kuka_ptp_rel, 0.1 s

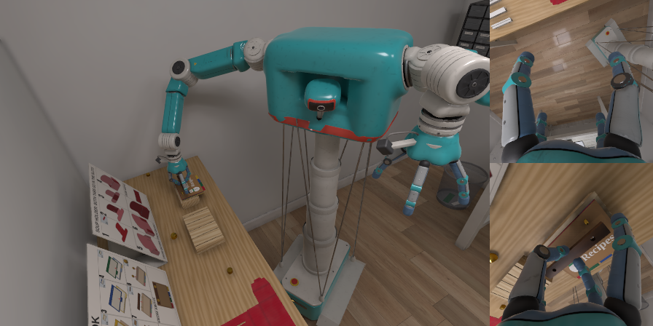R joints 44 75 -85 87 83 -46 -128, 370 -505 95, 0 -1 -100, -89 46 -1, 13, tips 0 -14 122, 76 0 122, 0 13 122, -76 0 122. L joints 67 74 -42 110 -80 107 -38, 410 336 472, 0 0 -100, 0 -100 0, 126, tips 0 73 123, 73 0 123, 0 -73 123, -73 0 123. Torso joints 662. Base. Camera 901 337 851, -61 -53 -59, -59 80 -11

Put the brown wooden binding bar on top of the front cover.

R: PTP_REL {A1 -0.27, A2 -0.52, A3 0.04, A4 -1.03, A5 0.02, A6 0.39, A7 -0.29}
R: GRIP(0.0)
